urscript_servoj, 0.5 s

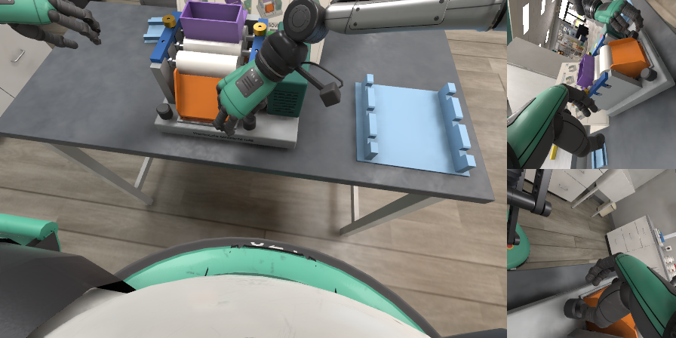R joints 100 22 -110 97 128 -45 -86, 385 87 906, 20 20 -96, -70 71 0, 38, tips 12 20 123, 24 73 125, 6 73 125, -10 40 66, -21 39 59. L joints 93 99 -92 102 140 -52 -98, 459 408 1014, 49 -8 -86, -26 93 -24, 37, tips 15 -21 124, 24 -73 126, 6 -74 126, -10 -40 66, -21 -39 59. Torso joints 268. Base. Head 9 60. Camera 102 8 1299, 41 8 -91, 15 -99 -2
servoj([1.7430, 0.3911, -1.9130, 1.7013, 2.2301, -0.7805, -1.5004]) # right
rq_move(155) # right
set_thumb([0.012, 0.020, 0.123]) # right
set_index([0.024, 0.073, 0.125]) # right
set_middle([0.006, 0.073, 0.125]) # right
set_ring([-0.010, 0.040, 0.066]) # right
set_little([-0.021, 0.039, 0.059]) # right
servoj([1.6173, 1.7257, -1.5970, 1.7722, 2.4432, -0.9002, -1.7106]) # left
rq_move(156) # left
set_thumb([0.015, -0.021, 0.124]) # left
set_index([0.024, -0.073, 0.126]) # left
set_middle([0.006, -0.074, 0.126]) # left
set_ring([-0.010, -0.040, 0.066]) # left
set_little([-0.021, -0.039, 0.059]) # left
set_torso([0.268])
set_base([0.000, 0.000, 0.0000])
set_head([0.1517, 1.0465])

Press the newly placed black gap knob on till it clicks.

servoj([1.7408, 0.4103, -1.8611, 1.7014, 2.2578, -0.8402, -1.5007]) # right
rq_move(159) # right
set_thumb([0.019, 0.021, 0.124]) # right
servoj([1.6189, 1.7279, -1.5946, 1.7745, 2.4419, -0.9018, -1.7080]) # left
set_index([0.024, -0.072, 0.126]) # left
set_little([-0.021, -0.038, 0.059]) # left
set_base([0.000, 0.000, 0.0006])
